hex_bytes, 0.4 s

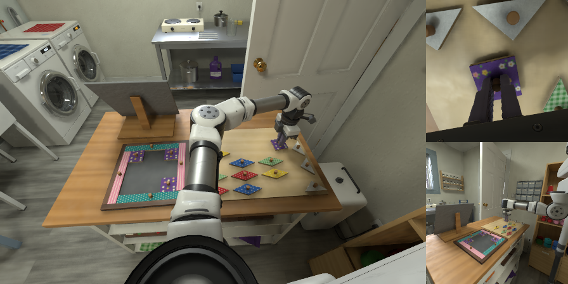R 297 576 529, 0 100 0, 16 0 -99, 11. Base. Camera 1431, 0 74 68, 100 0 0

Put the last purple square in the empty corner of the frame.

69384168A800800800FF7800800800
